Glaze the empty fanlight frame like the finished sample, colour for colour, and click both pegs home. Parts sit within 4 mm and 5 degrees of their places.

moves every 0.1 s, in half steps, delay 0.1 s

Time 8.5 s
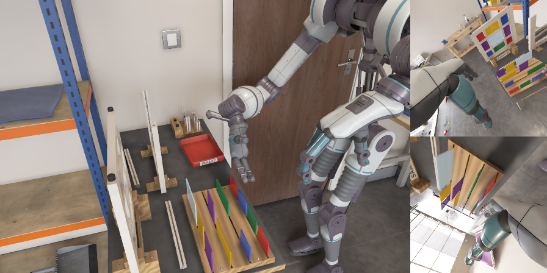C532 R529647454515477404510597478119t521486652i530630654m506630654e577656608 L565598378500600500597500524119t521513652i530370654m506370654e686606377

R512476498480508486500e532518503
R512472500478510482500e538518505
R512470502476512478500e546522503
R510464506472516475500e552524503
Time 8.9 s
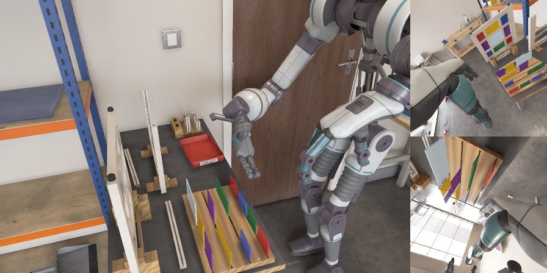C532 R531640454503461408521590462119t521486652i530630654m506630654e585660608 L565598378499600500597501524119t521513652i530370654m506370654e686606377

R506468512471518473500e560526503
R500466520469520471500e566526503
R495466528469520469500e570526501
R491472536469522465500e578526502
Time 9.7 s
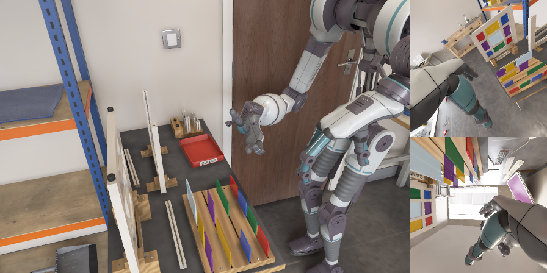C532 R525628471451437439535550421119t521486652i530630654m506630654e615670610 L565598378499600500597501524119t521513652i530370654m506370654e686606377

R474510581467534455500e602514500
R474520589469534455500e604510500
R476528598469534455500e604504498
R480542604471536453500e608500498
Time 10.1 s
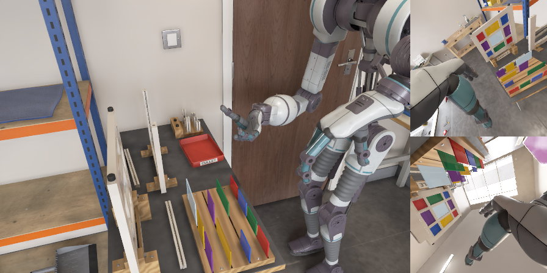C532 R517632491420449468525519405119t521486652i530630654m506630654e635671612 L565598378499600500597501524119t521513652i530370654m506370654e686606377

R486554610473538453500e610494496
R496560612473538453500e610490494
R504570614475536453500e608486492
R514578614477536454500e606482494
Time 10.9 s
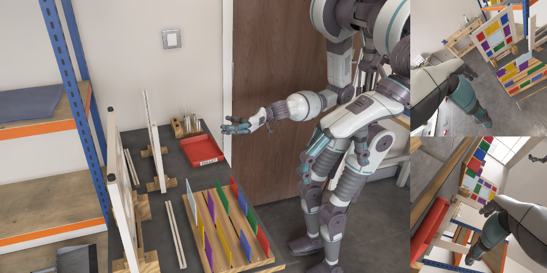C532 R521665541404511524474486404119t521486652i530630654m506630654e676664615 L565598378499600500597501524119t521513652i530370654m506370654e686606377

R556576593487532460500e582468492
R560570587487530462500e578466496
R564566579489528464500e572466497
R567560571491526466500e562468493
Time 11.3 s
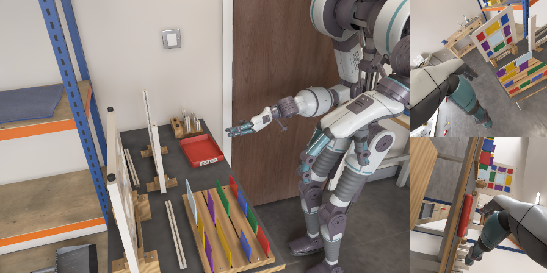C532 R537683563420543542449489415119t521486652i530630654m506630654e691656616 L565598378499600500597501524119t521513652i530370654m506370654e686606377

R567554563491524470500e556468493
R563546557493520472500e552468495
R557536549494518476500e544470497
R555534541494516478500e538474495
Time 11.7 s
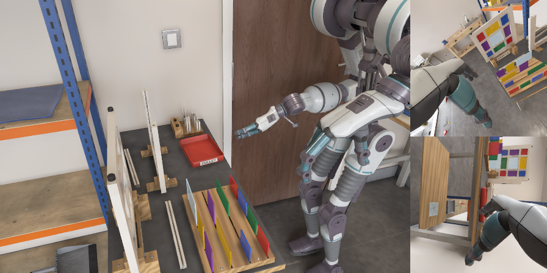C532 R549692574435558549437494423119t521486652i530630654m506630654e702650616 L565598378499600500597501524119t521513652i530370654m506370654e686605377

R549530535494514480500
R535516527496512486500
R532516521498510488500
R524512514498506490500
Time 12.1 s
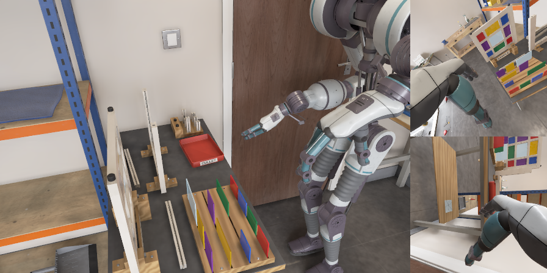C532 R559698581447567552430500428119t521486652i530630654m506630654e708645615 L565598378500600500597501524119t521513652i530370654m506370654e686606377

R514506508500504494500
R506502506500502498500
hold
R498500500
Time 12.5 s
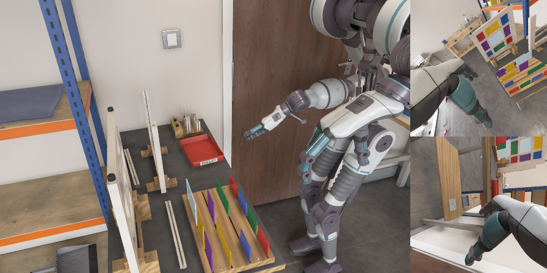C532 R561699582449568553429502430119t521486652i530630654m506630654e709644616 L565598378500600500597500524119t521513652i530370654m506370654e686606377

hold
hold
B505496496
B514489489
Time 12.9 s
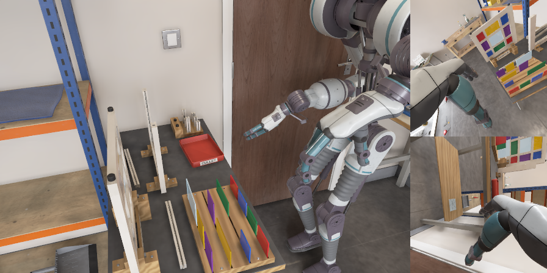C532 R560698582449568553429502430119t521486652i530630654m506630654e709644616 L564598379499600500597501523119t521513652i530370654m506370654e685606377

B524480481
B532474475
B536470472
B535471473
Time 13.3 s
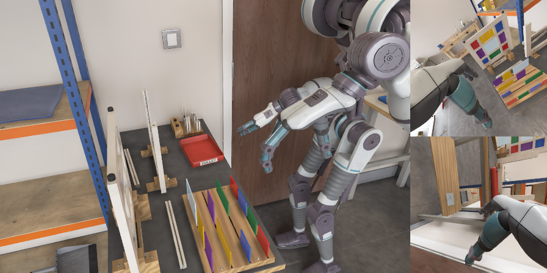C532 R549699596453568556424502435119t521486652i530630654m506630654e700644619 L538598392499600500599501517119t521514652i530370654m506370654e660606382

B529477478
B519485485
hold
hold
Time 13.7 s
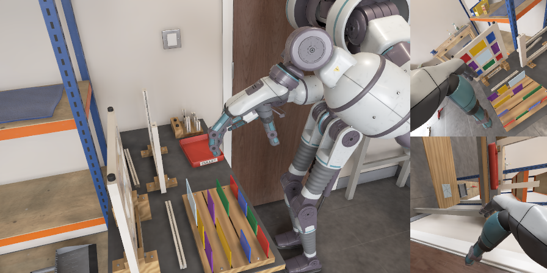C532 R541699606456569558421502439119t521486652i530630654m506630654e693645622 L520598403500600499599500512119t521514652i530370654m506370654e642605387

hold
hold
hold
hold
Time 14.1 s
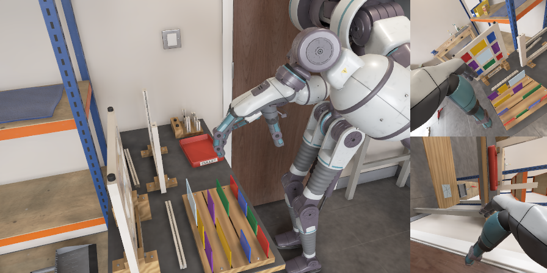C532 R542698605456568558421502438119t521486652i530630654m506630654e694644621 L523598402499600500599501512119t521514652i530370654m506370654e643606386

hold
hold
hold
L498484502t500497501i500503501m500503500
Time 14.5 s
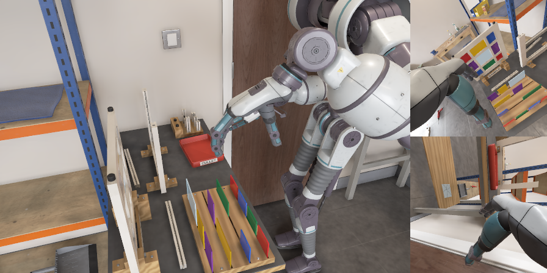C532 R542699605456568558421502438119t521486652i530630654m506630654e694645621 L522598402499600500599501512119t521514652i530370654m506370654e643606386

L490468508t500494501i500507501m500507500
L469462527t500490501i500510501m500510500
L451466543500498500500t500489501i500510500m500511500
L451474543t500489500i500509500m500511500
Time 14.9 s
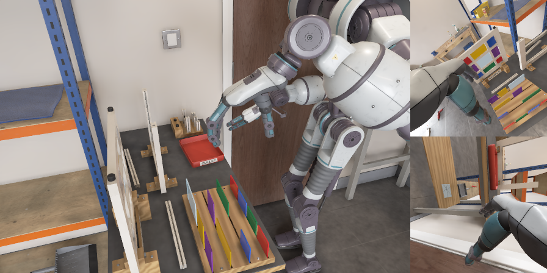C532 R542699605456568558421502438119t521486652i530630654m506630654e694645621 L516591407500600500599500513103t522504653i530381655m506380654e637594381

L461484533t500489500i500510500m500511500
L467490529t500490500i500511500m500511500
L469490527t500490500i500511500m500511500
L467488527t500489500i500510500m500511500e488418484
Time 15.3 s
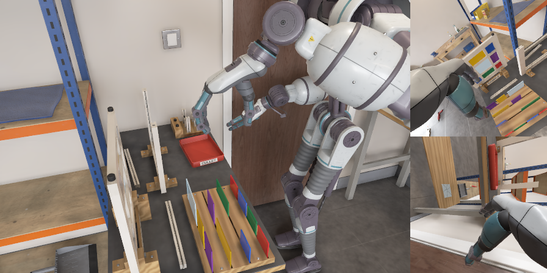C532 R542699605456568558421502438119t521486652i530630654m506630654e694645621 L508588415500600500599500513074t522489654i530396655m506395654e633578377

L471492525502498502500t500490500i500510500m500511500e480446492
L476492522t500491500i500511500m500511500e466496501
L476494522t500491500i500511500m500511500e454530507
L476492520500500500500t500491500i500511500m500511500e452532507
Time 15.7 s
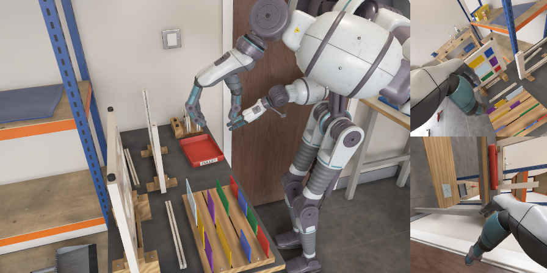C532 R542699605456568558421502438119t521486652i530630654m506630654e694645621 L503586419500600500599500514052t522479654i530407655m506407655e626574376

L476494520t500491500i500506500m500506500
L478494522t500490500i500506500m500505500
L478490522t500499499i500504499m500502499
L471492527500498500500t501486496i500513497m500507498
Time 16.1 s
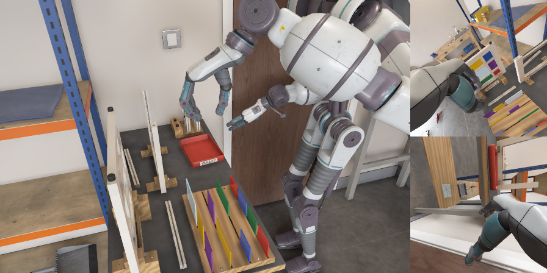C532 R542699605456568558421502438119t521486652i530630654m506630654e694645621 L498585423500600500599500514034t522469653i530416655m506415654e616581378

L451488543t500499500i500502500m500502500
L433484561500496500500t500494499i500502499m500501500
L420484572t501482495i500510497m500505498
L416486578498498500500t500501501i500497501m500499501
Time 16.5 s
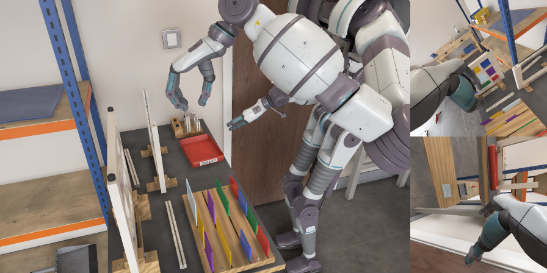C532 R542699605456568558421502439119t521486652i530630654m506630654e694645621 L485582434500600501599500517020t522461651i530423653m506419653e592589386

L418490580498496500500t500496499i500502500m500502500
L420494580498496502500t499512504i500491503m500497502
L420500580500496502500t499507502
L420504580500496502500i500495501
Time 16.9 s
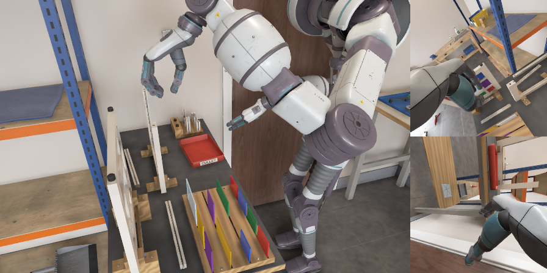C532 R542699605456568558421502439119t521486652i530630654m506630654e694645621 L467580452500600500598500519025t521464653i530419655m506418654e567592399

L420506580498496502500
L420508580498496502500
L420512578500496500500
L422518578500496500500
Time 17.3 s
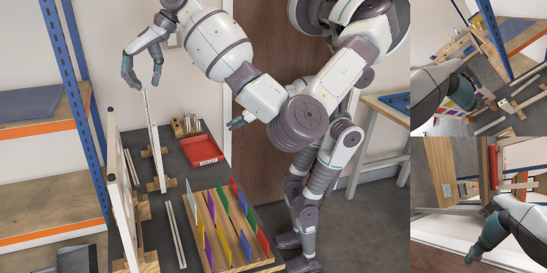C532 R542699605456568558421502439119t521486652i530630654m506630654e694645621 L450582469501600500597499522029t521466654i530417655m506418655e549592415

L424530576500496502500
L428544575
L433558569500498502500e465514557
L439568563e473518553
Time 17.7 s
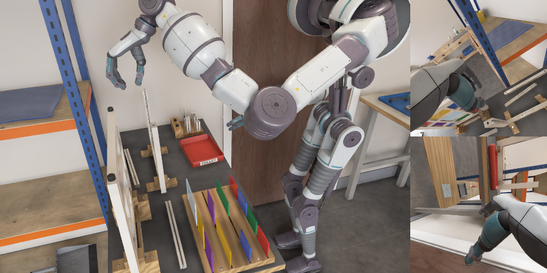C532 R542699605456568558421502439119t521486652i530630654m506630654e694645621 L434590485501600500597499525029t521466654i530417655m506418655e537593429

L445580557e483528548
L451592551502498502500e489536544
L457598545e495540540
L461600541e499540538
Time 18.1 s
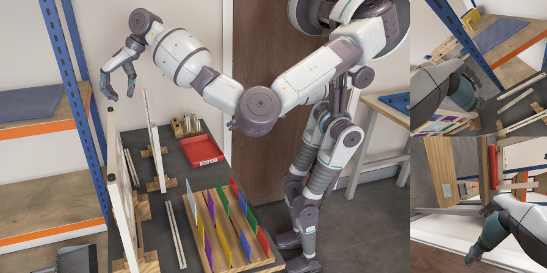C532 R542699605456568558421502438119t521486652i530630654m506630654e694644621 L423608497501600500597499526029t521466654i530417655m506418655e533599440

L463602539e499538538
L463604539
L463604539
L463604539
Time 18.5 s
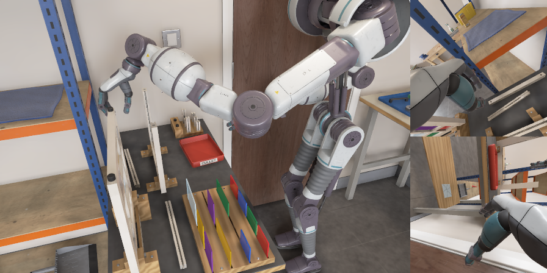C532 R542699605456568558421502438119t521486652i530630654m506630654e694645621 L414629506501600500597499526029t521466654i530417655m506418655e532606450

L461602539
L461604541e495524550
L463604541
L463602539
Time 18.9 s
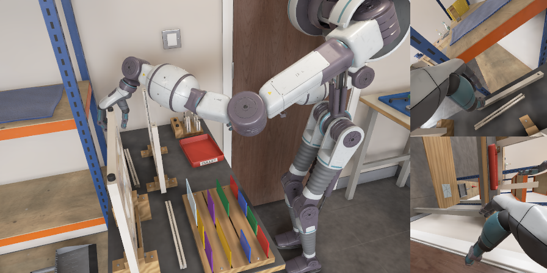C532 R542699605456568558421502438119t521486652i530630654m506630654e694645621 L406650515501600500597499526029t521466654i530417655m506418655e529611462

L463602539
L465604537
L469600533
L475594526
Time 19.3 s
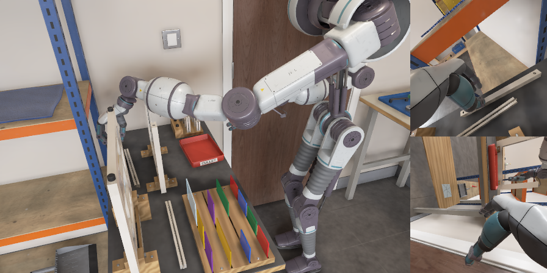C532 R542699605456568558421502439119t521486652i530630654m506630654e694645621 L398671523501600500597499526029t521466654i530417655m506418655e527613478

L486576514
L496556502
L500534496500500502500
L502518498
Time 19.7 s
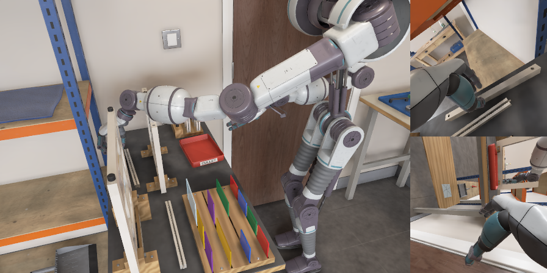C532 R542699605456568558421502438119t521486652i530630654m506630654e694645621 L396683525501600500597499526029t521466654i530417655m506418655e526614486

hold
hold
L500502498
hold
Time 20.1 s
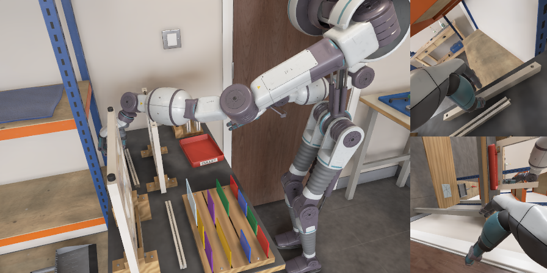C532 R542699605456568558421502438119t521486652i530630654m506630654e694644621 L396683525500600500597500526029t521466654i530417655m506418655e527615486

hold
hold
L500508496
L500518494e500500496
L500526494e502502500
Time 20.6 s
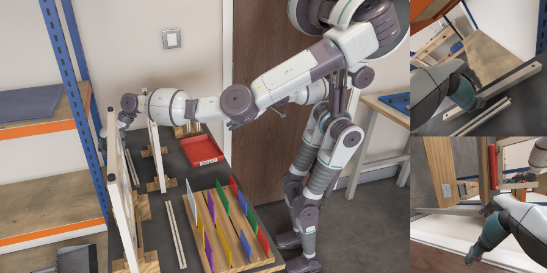C532 R542699605456568558421502438119t521486652i530630654m506630654e694644621 L396685525500600500597500526029t521466654i530417655m506418655e527615486

L500528496e502502506
L500526500e504502510
L500520500e504502510
L502512500e502502506
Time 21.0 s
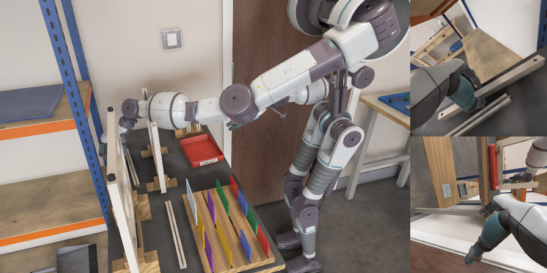C532 R542699605456568558421502438119t521486652i530630654m506630654e694645621 L396691524500600500597500526029t521466654i530417655m506418655e527615488

hold
L500500500
hold
hold
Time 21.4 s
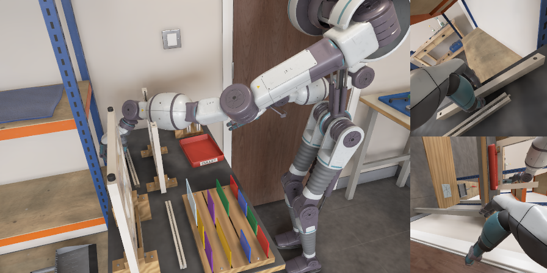C532 R542699605456568558421502438119t521486652i530630654m506630654e694644621 L396691524500600500597500526029t521466654i530417655m506418655e527615488

hold
hold
L498498500
hold
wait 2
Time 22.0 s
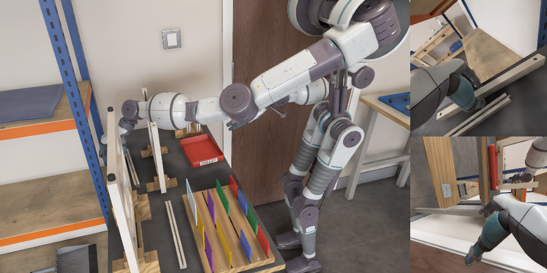C532 R542699605456568558421502438119t521486652i530630654m506630654e694644621 L396691524500600500597500526029t521466654i530417655m506418655e527615488

Lt500488500i500509500m500508500
Lt501482498
Lt501483498i500507500
Lt502483496i500504499m500504499
L500502500t503475493i500507498m500507498
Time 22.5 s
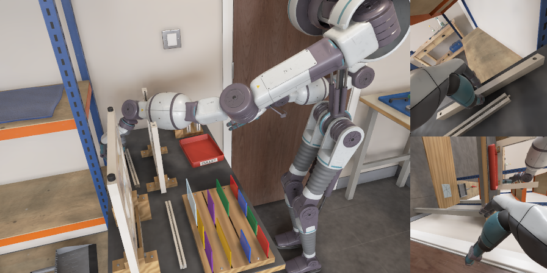C532 R542699605456568558421502438119t521486652i530630654m506630654e694645621 L396691524500600500597500526015t521457654i530422656m506422656e527615488

Lt503473492i500511497m500510497
Lt503472491i500514496m500513495
Lt503472490i500517495m500517493
Lt502471490
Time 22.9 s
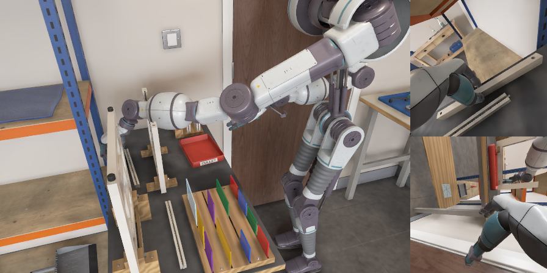C532 R542699605456568558421502438119t521486652i530630654m506630654e694644621 L396691524500600500597500526013t521455654i530421656m505421656e527615488

hold
hold
hold
L500486500
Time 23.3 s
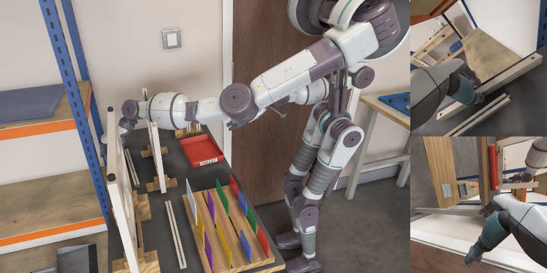C532 R542699605456568558421502438119t521486652i530630654m506630654e694644621 L396691524500600500597500526013t521455655i531422656m504423656e527615488

L502466500
L502440498
L506422494
L512406488
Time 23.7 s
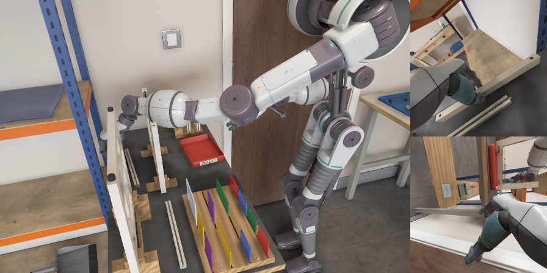C532 R542699605456568558421502438119t521486652i530630654m506630654e694645621 L396682524500600500597500526013t521456655i531422656m504423656e527614482

L518398482e501486440
L522394480e501482440
L522394480e499478448
L522392482e497474456
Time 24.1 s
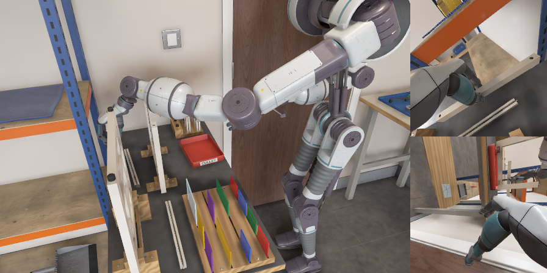C532 R542699605456568558421502438119t521486652i530630654m506630654e694644621 L400660521499600500597501526013t521456655i531422656m504423656e528611470

L522390482e495472460
L524392482e495470462
L530398483e497470464
L540398481e501474460
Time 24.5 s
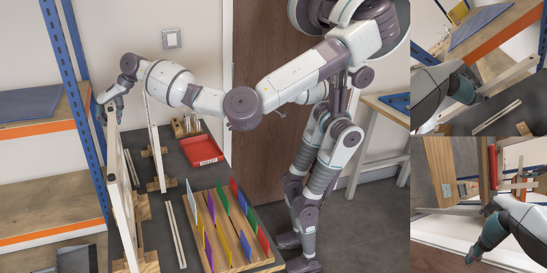C532 R542699605456568558421502438119t521486652i530630654m506630654e694644621 L406637517499600500597501526013t521456655i531422656m504423656e527606461

L554402483e505480458
L570420483e513490452
L582428488e517496452
L592442490e523504452
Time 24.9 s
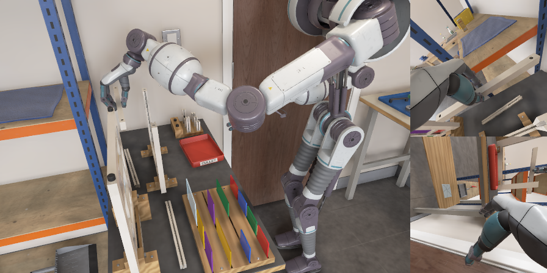C532 R542699605456568558421502438119t521486652i530630654m506630654e694644621 L419618514499600500597501526013t521456655i531422656m504423656e530603451

L600458492500500498500e527512453
L606476490e533520455
L608492490e537524457
L602522492e545534459
